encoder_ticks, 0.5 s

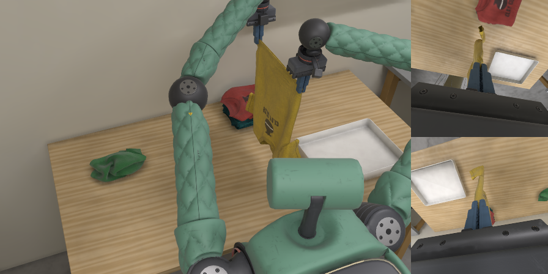R joints 137 57 -97 122 124 -102 67, 532 -250 498, 9 0 -100, 0 100 0, 3. L joints 113 -9 -84 43 109 -110 -123, 849 -250 497, -9 0 -100, 0 -100 0, 3. Torso joints 589. Base. Camera -457 446 1389, 68 -25 -68, -36 -93 -1
3607,2701,942,3438,3456,893,2807,3,3338,1950,1088,2539,3289,795,643,3,589,0,0,2048

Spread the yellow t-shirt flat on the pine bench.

3590,2695,917,3469,3434,920,2827,0,3315,1995,1071,2628,3297,846,678,0,589,0,0,2048
